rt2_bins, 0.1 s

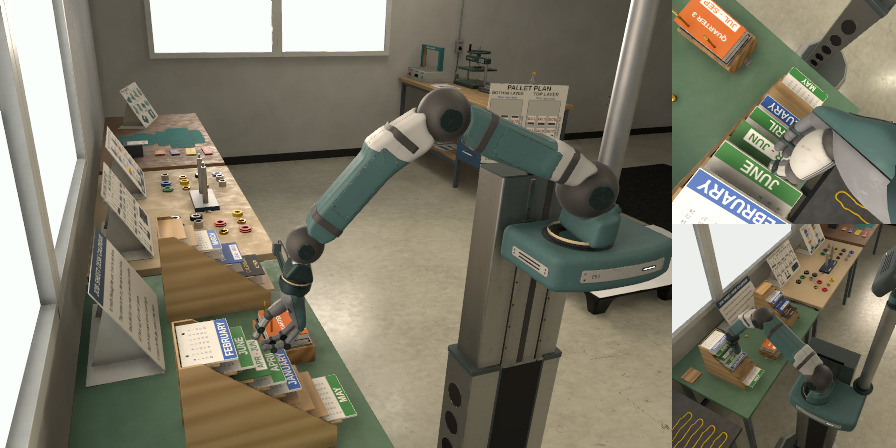R -93 -631 1076, -9 -76 -64, 3 64 -77, 14, tips 15 32 124, 21 62 126, 4 62 125. Base. Camera 884 -831 1750, -87 32 -38, 33 94 2

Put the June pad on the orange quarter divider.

0 128 126 128 129 127 128 216 128 128 128 128 128 128 128 128 128 128 128 128
